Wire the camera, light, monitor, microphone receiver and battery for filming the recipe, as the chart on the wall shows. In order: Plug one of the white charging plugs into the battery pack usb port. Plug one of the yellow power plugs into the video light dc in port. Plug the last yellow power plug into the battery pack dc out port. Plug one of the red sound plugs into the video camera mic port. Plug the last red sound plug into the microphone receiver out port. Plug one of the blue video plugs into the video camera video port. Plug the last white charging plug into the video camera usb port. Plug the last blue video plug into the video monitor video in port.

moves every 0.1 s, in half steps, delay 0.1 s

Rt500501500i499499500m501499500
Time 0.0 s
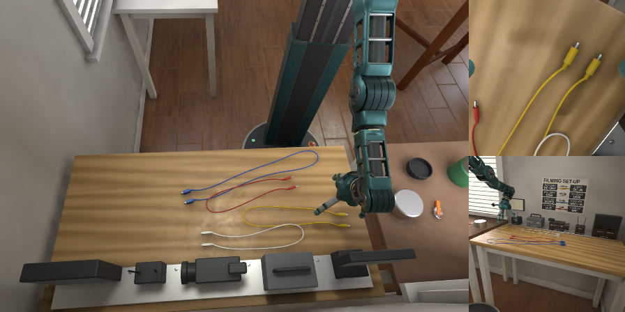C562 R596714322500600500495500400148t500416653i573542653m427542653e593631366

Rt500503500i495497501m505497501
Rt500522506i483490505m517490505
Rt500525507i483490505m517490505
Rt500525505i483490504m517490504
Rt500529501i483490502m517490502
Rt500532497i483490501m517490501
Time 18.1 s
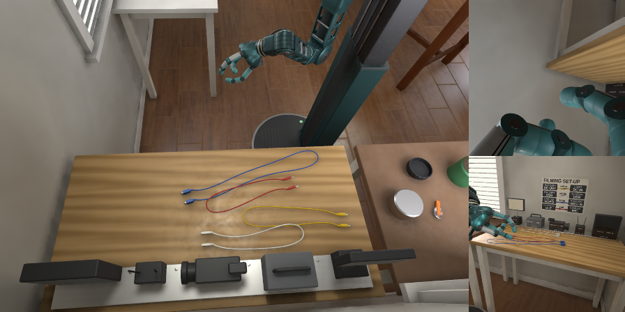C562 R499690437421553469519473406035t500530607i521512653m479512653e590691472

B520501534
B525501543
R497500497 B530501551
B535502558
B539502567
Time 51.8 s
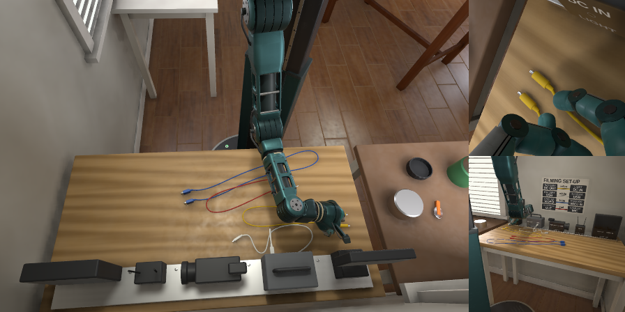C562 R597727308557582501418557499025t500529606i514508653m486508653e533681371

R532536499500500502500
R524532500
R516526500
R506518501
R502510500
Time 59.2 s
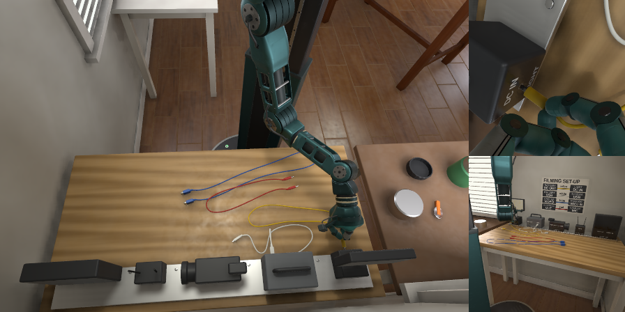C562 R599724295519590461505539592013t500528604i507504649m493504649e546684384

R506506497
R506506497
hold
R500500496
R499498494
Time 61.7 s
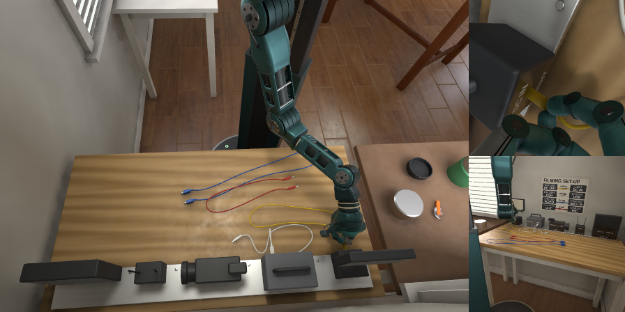C562 R600725291519590462505538592016t500528603i509505648m491505648e548683381

R500502500t500500501i507504501m492505502
Ri502501503m497502504
Rt500501502i499499503m502499503
Rt500501502i497498502m503498502
Rt500501502i498499501m503499501
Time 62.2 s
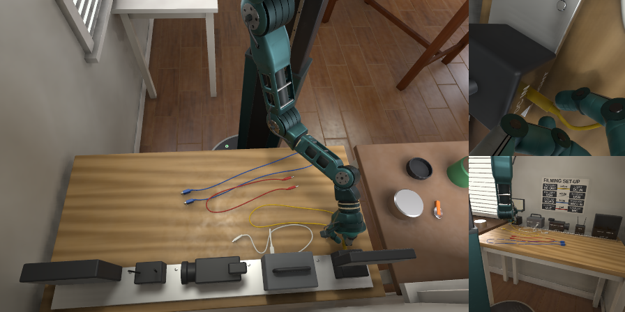C562 R600725291519590462505538592026t500529604i515509651m485509651e548682381

Ri499499501
Rt500500501
hold
hold
R498486500
R494474497
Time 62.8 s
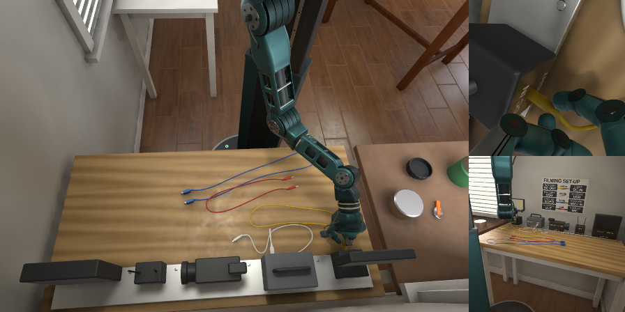C562 R600725291519590462505538592024t500529607i514508652m486508652e548683381

R492462497
R490458497
R492458501494498497500
R493462507485496492500
R494468518471490489500
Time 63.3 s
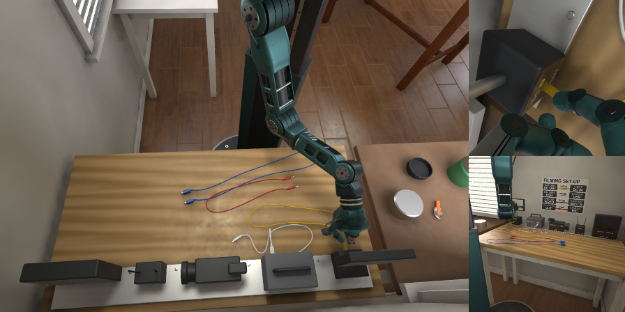C562 R598715291521589459505541591024t500529606i514508652m486508652e547683381

R493470525459484490500
R491478533453476491500
R492486537450468495500
R492498537454462499500
R495508534460460502500
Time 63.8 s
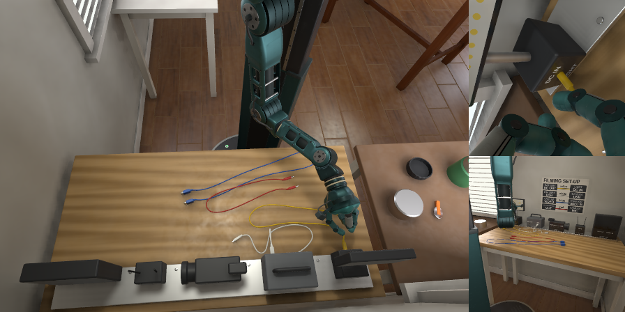C562 R596709297537567436493571570024t500529607i514508652m486508652e535689396

R495512528470462503500
R498512524478466504500
R496510520483470506500
R496512522485464509500
R495520528484452515500
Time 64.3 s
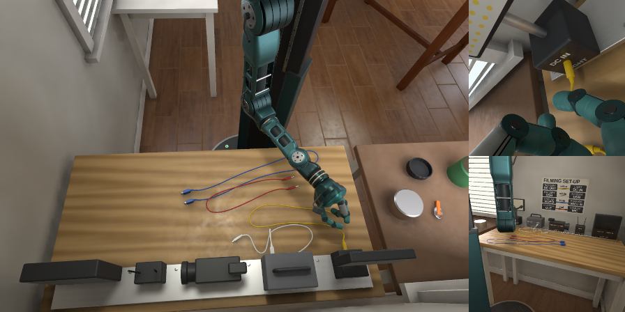C562 R596711304554554436471584546024t500529607i514508652m486508652e526691406

R495524532488442519500
R497528532494436523500
R499530530501432530500
R499532528508430537500
R498530522512436537500
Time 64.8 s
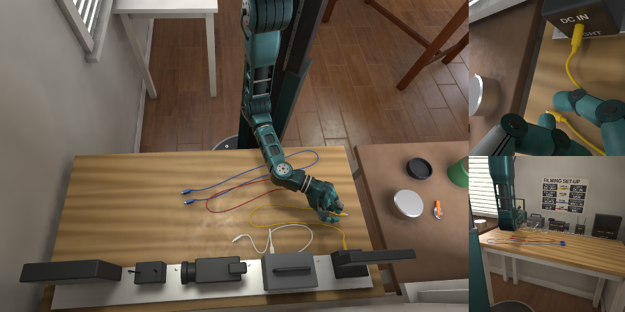C562 R595718313569564466438576517024t500529606i514508652m486508652e527690401

R499528514516448536500
R501522508517460528500
R502518504516472522500
R502512502511482513500
R502506502505492507500
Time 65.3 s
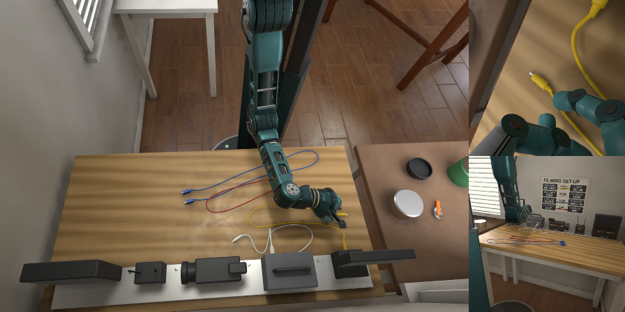C562 R595725317557582500418557498024t500529606i514508652m486508652e531686382

hold
hold
R500498500
hold
R502502500
R514512499
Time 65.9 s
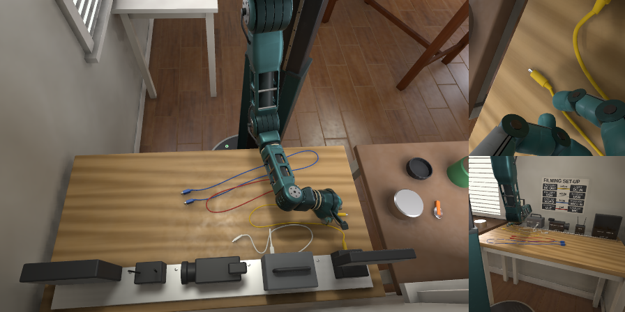C562 R595725317556583502417556497024t500529607i514508652m486508652e532685380

R526524501500502500500
R532532501
R532534501500502500500
R526530501
R516526500
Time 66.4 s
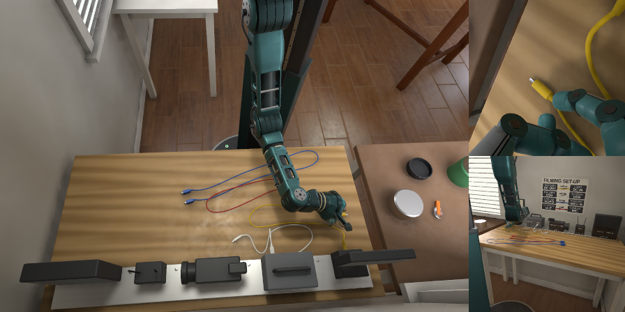C562 R601731317556583502417556498024t500529606i514508652m486508652e534685378

R506518501
R502512500
Rm500500501
R500506500500502500500i501501501
Ri502501502m499501502
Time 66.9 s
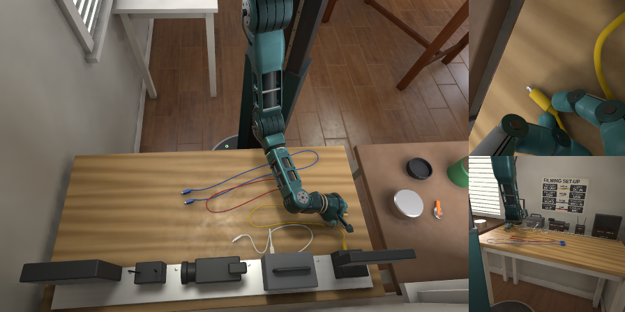C562 R603735317556583501417556498023t500529606i513507652m487508652e535684377

Ri503502503m497502503
Ri505503503m496502503
Rt500500499i506503503m494503503
Rt500500498i507504502m493504502
Ri488493493m512493493
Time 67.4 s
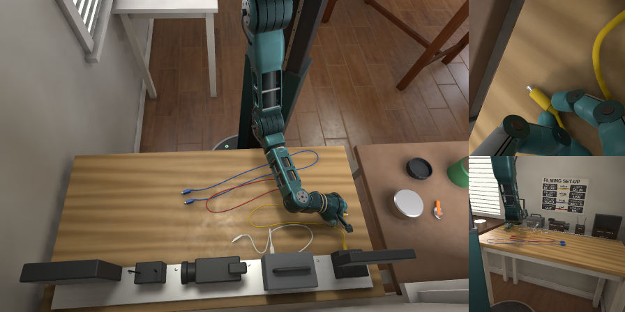C562 R603735317556583501417556499022t500529606i513507653m488507653e535684378

Ri485491491m515491491
Rt500500501i486492492m514492492
Rt500500502
Ri491495495
hold
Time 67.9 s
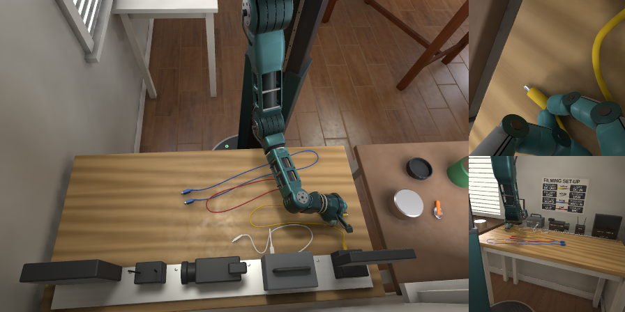C562 R603736317556583501417556499015t500529606i508505650m492505650e535684378

Rt500500498m509495495
hold
hold
hold
Ri494497498m506497498
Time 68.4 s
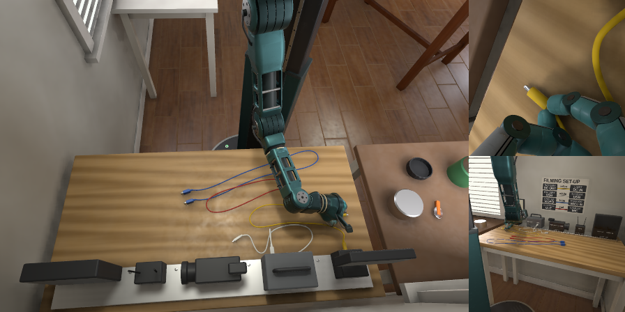C562 R603736317556583501417556499016t500529604i508505650m492505650e535684378

Ri486492490m514492490
Rt500500501
hold
Rt500500502i488493492m512493492
Rt500500501
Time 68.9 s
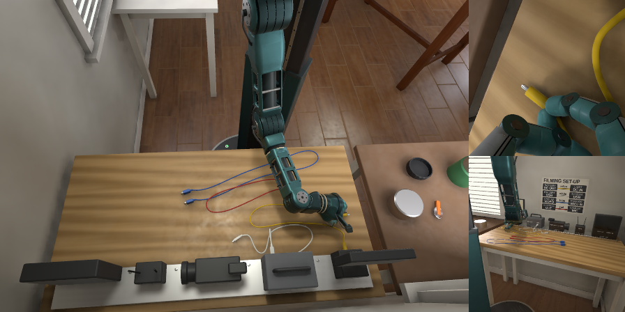C562 R603736317556583501417556499013t500529605i507504649m493504649e535684378

Rt500500498
hold
hold
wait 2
R498486500492502497500
R494470499483506492500
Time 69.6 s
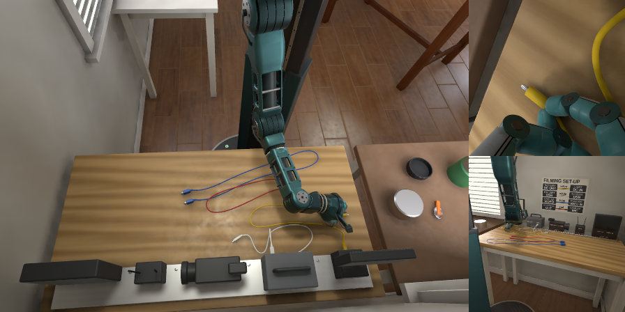C562 R603736317556583501417556499013t500529604i507504649m493504649e535684378

R486458499478518484500
R478456498474530477500
R468458497477542474500
R462464494479548472500
R457472492485554474500
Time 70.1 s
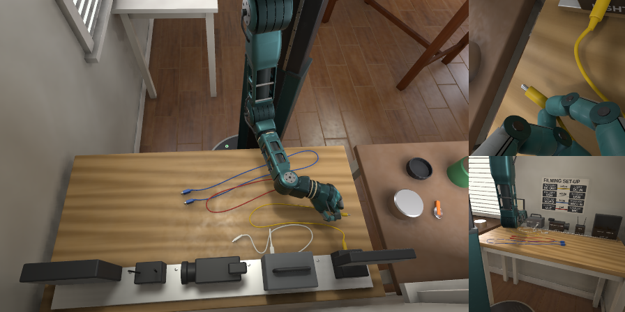C562 R598725316565570471428569505013t500529604i507504649m493504649e529689394

R453480489490558477500
R449486489496560481500
R445490486500560484500
R443492484505560488500
R443494484511558493500
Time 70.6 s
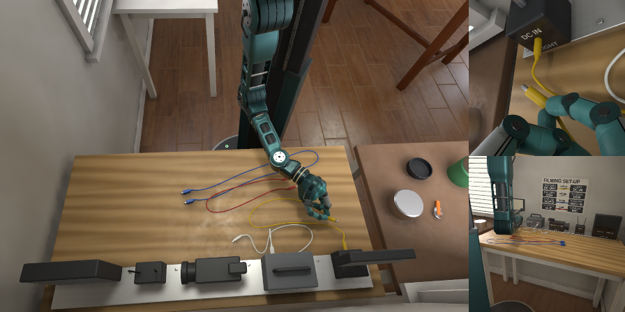C562 R585720312552557437450581532013t500529604i507504649m493504649e523690413

R445498482516556498500
R446498480520552500500
R446498476526548501500
R446500474532546503500
R448504473538542504500
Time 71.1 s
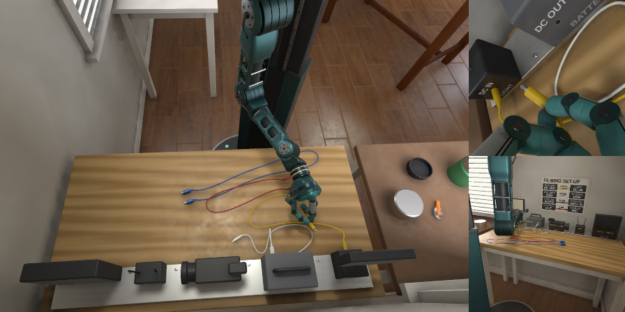C562 R570720307522569431474572564013t500529604i507504649m493504649e521690416

R451506469540538502500
R461508470538530502500
R473510471534522503500
R484510476524514502500
R492508481516508502500
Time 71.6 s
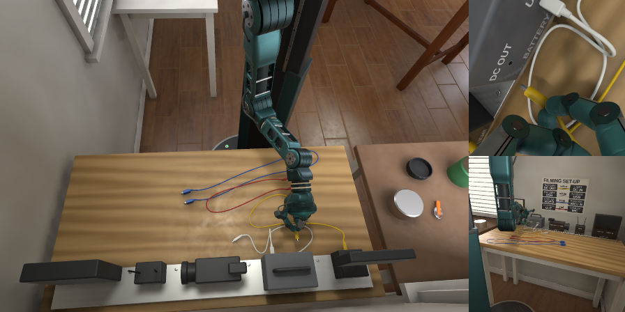C562 R560723300504588453493547588013t500529604i507504649m493504649e527690403

R497504492508504501500
R498500496
hold
hold
R501500490504500500500
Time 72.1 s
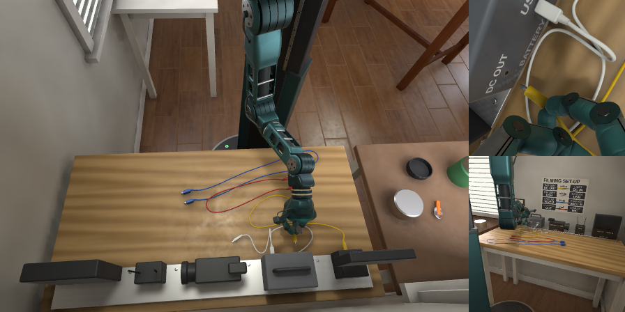C562 R559724298502590457495543590013t500529604i507504649m493504649e530690398

R502502480506500501500
R503502474506500501500
R502502478506498501500
R502500484
R501500492504500500500
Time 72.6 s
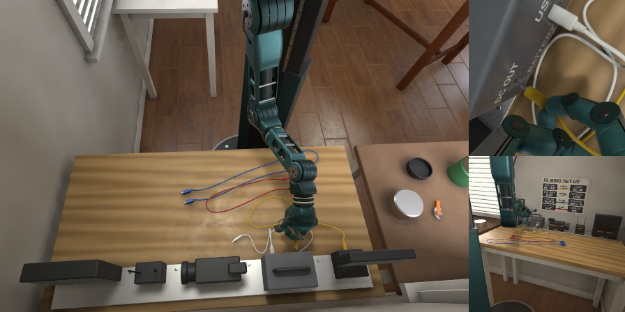C562 R559724293502592462494538592013t500529604i507504649m493504649e532689392

R500500496
hold
hold
hold
hold
R498496500
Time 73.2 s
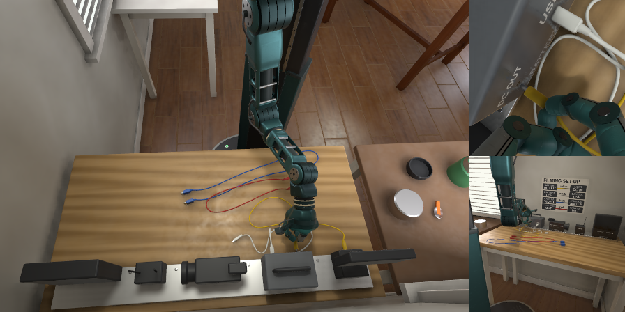C562 R559724293502593463495537593013t500529604i507504649m493504649e532688391

R496492498
R496492496
R498498496
R502504498
R504508498
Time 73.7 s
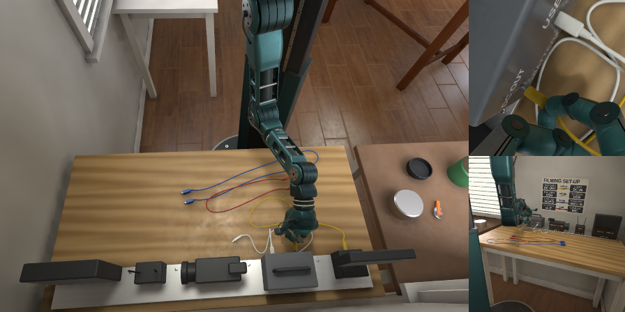C562 R559723292502593463495537593013t500529604i507504649m493504649e532688390

R504508498
R504506496
R504504496
R502502496
R500500496
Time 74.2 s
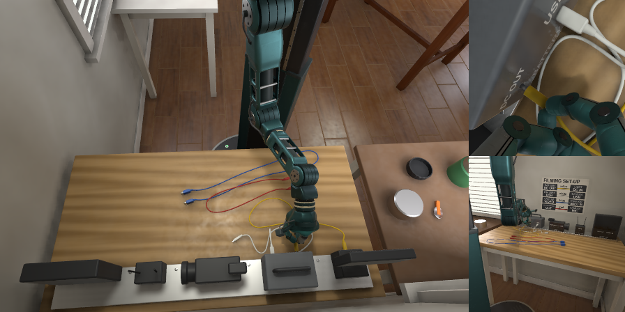C562 R560725292502593463495537593013t500529604i507504649m493504649e533688390

R498498496
R497496494
R497496494
R499496492
R501496488
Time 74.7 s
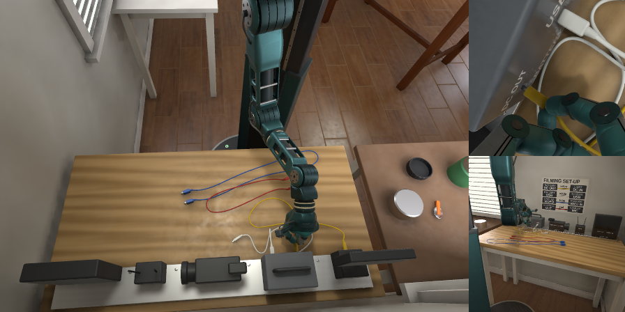C562 R560725291502593463495537593013t500529604i507504650m493504649e533688389

R502496484
R500496482
R500496480
R500496476
R502496476
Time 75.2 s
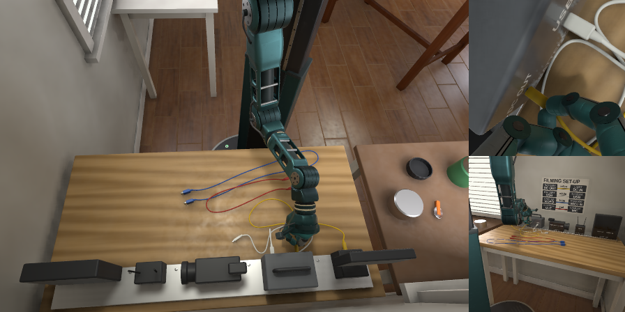C562 R560724289502593464495536593014t500529604i507504650m493504649e533687387

R502496476
R500502498500500500500
hold
hold
hold
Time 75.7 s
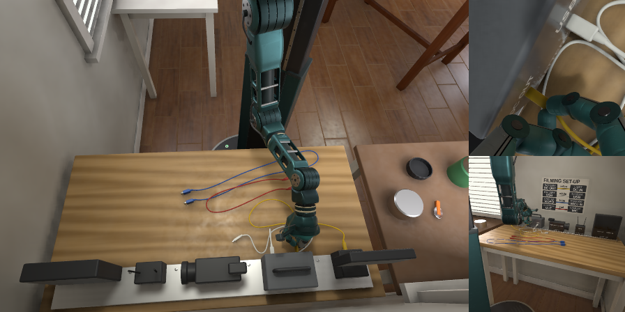C562 R560725289502594465495535593014t500529604i507504650m493504650e534687386

hold
hold
Ri507504499m493504499
Rt500499499
hold
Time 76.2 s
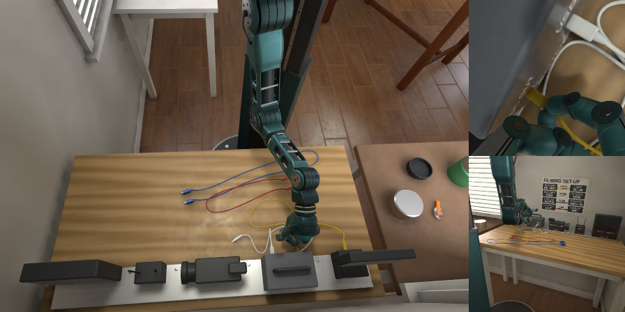C562 R560725289502593464495536593016t500529604i509505648m492505648e534687386

Ri506504502m493504502
Rt500500501i502501503m498501503
Ri500500503m500500503
Rt500501502
Rt500501502
